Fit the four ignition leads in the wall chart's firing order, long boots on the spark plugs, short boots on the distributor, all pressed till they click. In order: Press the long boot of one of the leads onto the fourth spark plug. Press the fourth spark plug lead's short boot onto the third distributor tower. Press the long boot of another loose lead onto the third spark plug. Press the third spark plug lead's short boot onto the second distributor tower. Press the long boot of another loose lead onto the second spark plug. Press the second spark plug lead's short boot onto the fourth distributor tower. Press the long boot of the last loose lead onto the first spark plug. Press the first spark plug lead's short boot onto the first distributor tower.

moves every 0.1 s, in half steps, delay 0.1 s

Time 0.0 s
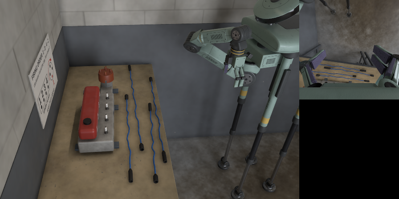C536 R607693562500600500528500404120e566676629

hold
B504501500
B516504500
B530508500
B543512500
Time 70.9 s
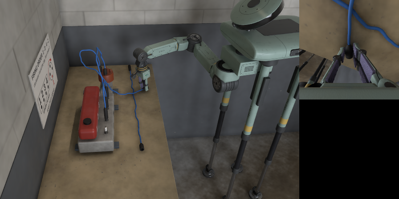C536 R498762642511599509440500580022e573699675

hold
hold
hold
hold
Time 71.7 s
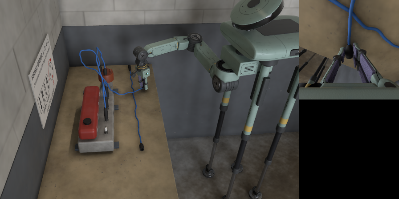C536 R497760642510599508440500580021e573698675

R461416499485500523500
R451414499481498529500
R446414496478498532500
R448420496479498530500
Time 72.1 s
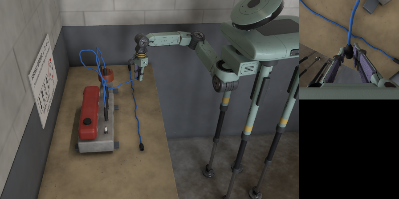C536 R488741642491599495439499579021e577695675

R447424498478498532500
R447428498480498532500
R449432499481498531500
R447434498479496530500
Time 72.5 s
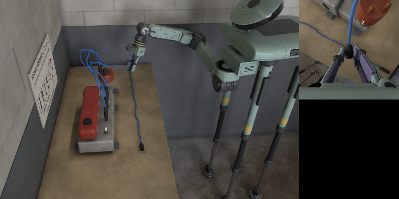C536 R476723641468593479438496579021e578696676

R447436500478496532500
R449438501478498532500
R449440501478498532500
R449444501479498530500
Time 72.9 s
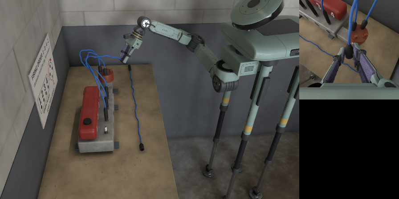C536 R464709641449578464437495578021e576700676

R446446502477498530500
R448452505475500529500
R447460507475502529500
R449474507473502529500
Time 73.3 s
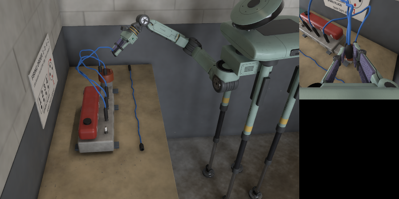C536 R454699642437561453437495578021e572707676

R455498508473502529500
R463522510473504527500
R470552508473504527500
R478572505476504525500
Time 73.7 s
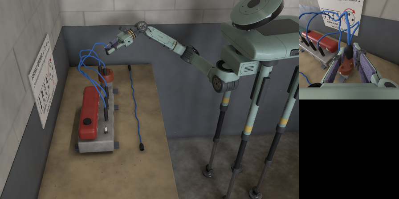C536 R444699644424533444440498580021e569720675

R483580502481504520500
R488570497487502513500
R493546496494500509500
R495524497
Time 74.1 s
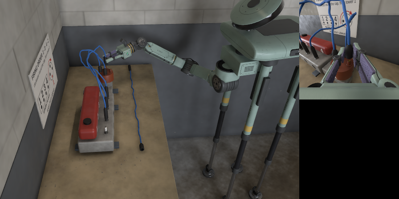C536 R440715644420515442442500581021e571743672

R498510498
hold
hold
hold
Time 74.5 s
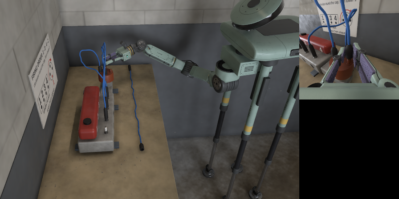C536 R440717644420514442442500581021e571746671

hold
hold
hold
hold
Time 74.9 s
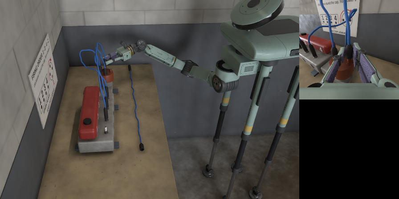C536 R440717644420515442441500581021e571746671

hold
hold
hold
hold
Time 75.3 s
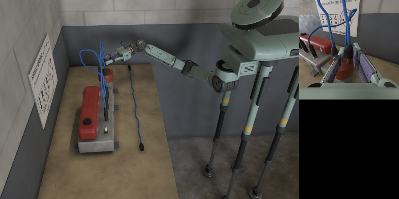C536 R440717644420515442441500581021e571746671

R500504500
R498508500
R498514500
R498518500
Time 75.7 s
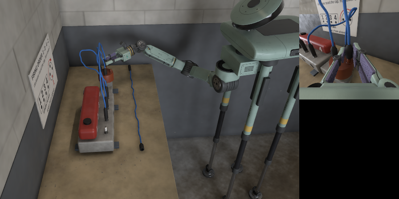C536 R440718644420515442441500581021e571746671

R500522500
R500522500
R500522500
R498524500500500498500
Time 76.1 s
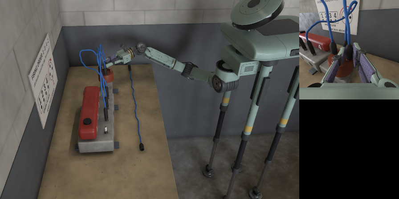C536 R440722644420514442442500581021e571749670

R498524500
R498526500
hold
hold
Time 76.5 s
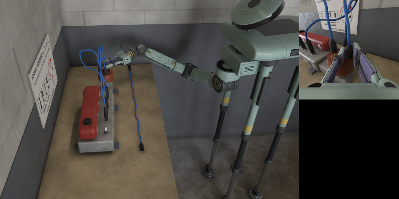C536 R440724644419513442442500581021e572751670

R498506500
R498496500
R500494500
R500494500
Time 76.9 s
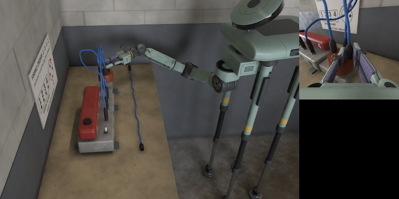C536 R440724644420515442441500581021e572750670

hold
hold
R500498500500500502515
R500502500500500502509
hold
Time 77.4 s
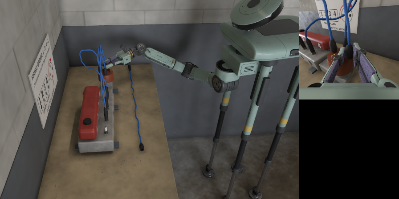C536 R439724644420515442441500581021e572749670

hold
hold
hold
R500502500
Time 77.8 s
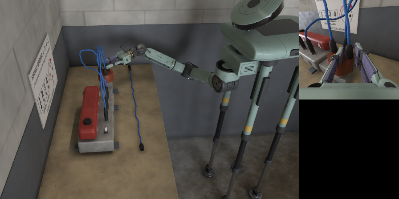C536 R439724644420515442441500581030e572750670

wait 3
R503496503
R509492506
R519484515
R526480520500502498500
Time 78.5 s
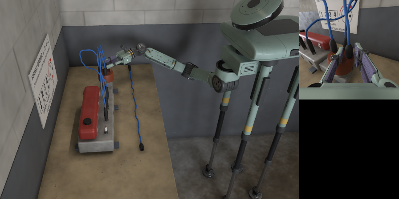C536 R440723644420515442442500581030e572749671

R527482527497508493500
R527488533494514488500
R526500539492522482500
R523510544491526477506
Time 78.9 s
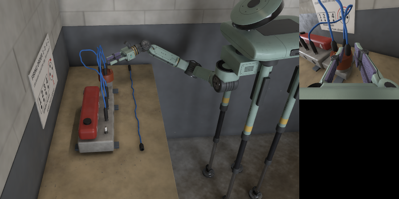C536 R446719650417518447447504584030e579747674

R522514548491528477500
R522520548491528477500
R520522548491528477500
R519522545491528475500
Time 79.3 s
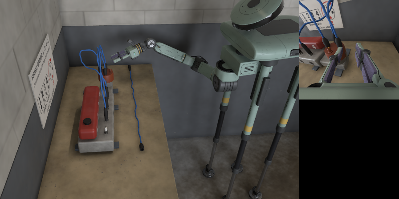C536 R451723660412529463467518593036e589741679

R517522543489528475500
R517524541489528477500
R516522538491528477500
R513520534491528475500
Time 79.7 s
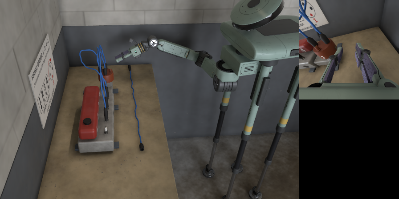C536 R455728670412542479492529595036e595732683

R513520532491530475500
R514518530491530475500
R512518527491528475500
R512516527491528477500
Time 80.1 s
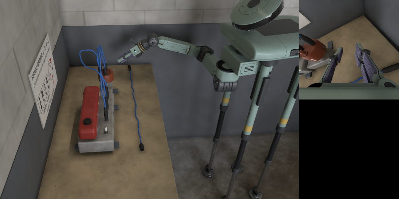C536 R458732677418557495519535592036e596723684

R512516527491530477500
R511516525491528477500
R511516523491528475500
R513516525491530475500
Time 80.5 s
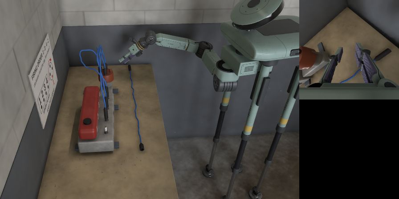C536 R461736683429570507543536582036e592715683

R511514523491528477500
R511514523491528477500
R511514523491528475500
R511514525491530475500
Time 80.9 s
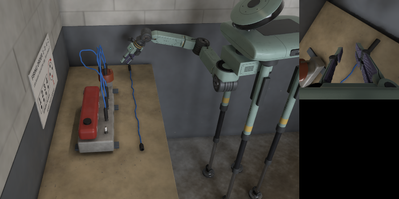C536 R464739688445582515566532568036e586708681

R513516525491530477500
R513518525491528477500
R513516525491528477500
R511516523491530475500
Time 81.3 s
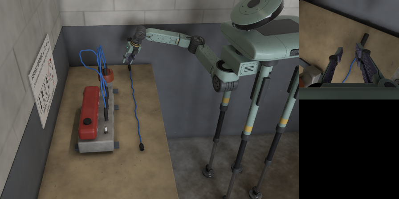C536 R466743694464591518584523549036e577703677

R511518525491530475500
R511520525491528477500
R511524525492526480500
R510524521494524480500
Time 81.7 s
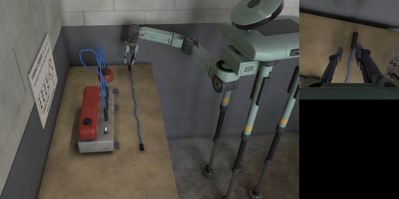C536 R469747700485598516596510527036e565702671

R507520514495516485500
R504514509498508491500
R501508504500504498500
hold
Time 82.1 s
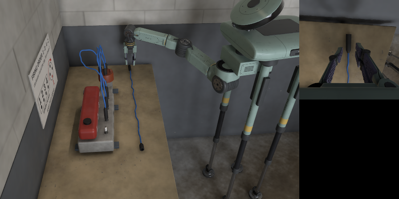C536 R470751703498599513599500515036e557703666

hold
hold
R500508502500500500492
R499518504
